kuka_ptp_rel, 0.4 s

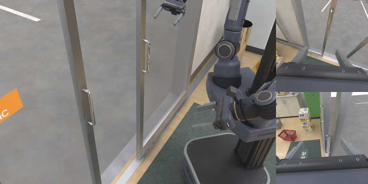R joints 44 -11 -6 106 52 79 70, 367 -354 1137, 68 59 -43, 67 -74 4, 110. L joints 31 -7 1 109 48 50 88, 454 324 1106, 74 -43 -52, -50 -87 2, 83. Torso joints 460. Camera 803 921 1789, -17 -74 -65, -98 22 0

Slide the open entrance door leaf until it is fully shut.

L: PTP_REL {A1 -7.40, A2 9.52, A3 8.99, A4 -5.31, A5 -10.64, A6 -13.49, A7 15.47}
L: GRIP(75.9)
